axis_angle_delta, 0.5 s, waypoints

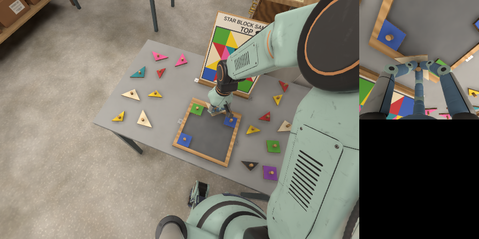R 389 200 71, 0 0 -100, -9 100 0, 7, tips 0 -13 146, 9 5 146, -10 6 146. Base. Head 21 67. Camera 26 230 714, 37 14 -92, 36 -93 0

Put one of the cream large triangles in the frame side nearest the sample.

position: -0.2 -0.5 -2.5; rotation: -0.24 -0.08 0.97 1.9; gripper: 0.0; thumb: 0.0 0.9 -0.5; index: -1.2 -0.7 -0.8; middle: 1.3 -0.7 -0.8
base: 0.0 0.0 0.0
